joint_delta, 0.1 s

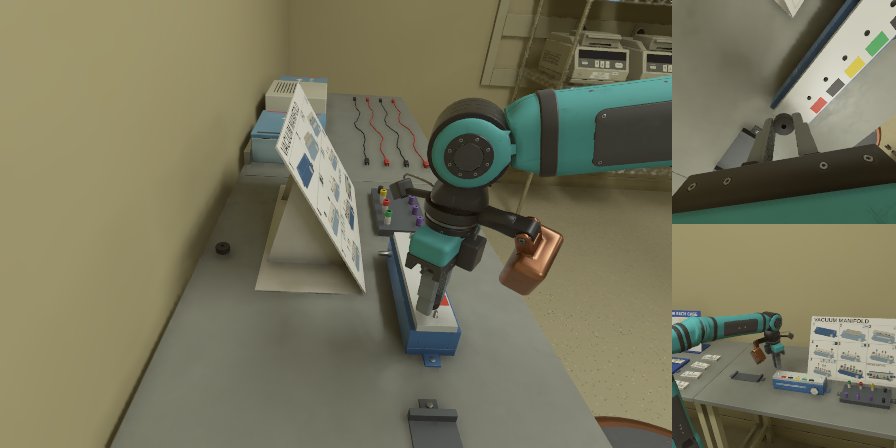R joints 32 -8 114 0 74 -158, 491 -265 102, 1 0 -100, -80 -60 0, 26. Base. Camera 745 104 468, -24 -82 -52, -97 25 6

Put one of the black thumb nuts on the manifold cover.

R510491516497497484475 B500500500
